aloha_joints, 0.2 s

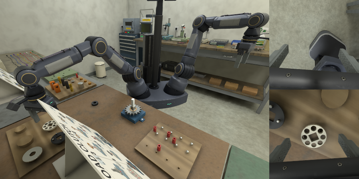R joints 34 33 -22 55 0 79 -34, 402 -637 58, 0 0 -100, -30 -95 0, 104. L joints 2 -14 -15 92 -23 94 8, 272 419 222, 0 0 -100, 48 -88 0, 110. Torso joints 421. Base. Camera 893 -303 464, -86 13 -49, 15 99 -1
[0.037, -0.244, -0.266, 1.614, -0.401, 1.644, 0.148, 1.00, 0.601, 0.572, -0.389, 0.952, -0.004, 1.372, -0.602, 0.95, 0.421, 0.000, 0.000, 0.000]

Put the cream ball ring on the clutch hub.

[0.037, -0.244, -0.266, 1.614, -0.401, 1.644, 0.148, 1.00, 0.599, 0.572, -0.389, 0.949, -0.005, 1.375, -0.600, 0.95, 0.421, 0.000, 0.000, 0.000]
